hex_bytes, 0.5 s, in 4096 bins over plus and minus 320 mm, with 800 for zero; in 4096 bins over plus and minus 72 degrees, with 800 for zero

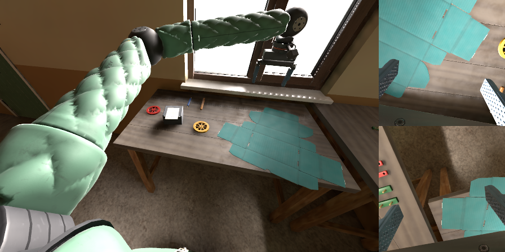R 604 328 149, 0 100 0, -96 0 29, 110. L 345 270 583, 0 100 0, -96 0 29, 110. Base. Head 17 42. Camera 608, 0 67 74, 100 1 0

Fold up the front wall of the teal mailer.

7FD7FD8038008008000007FD7FD8038008008000008AC98C632800800
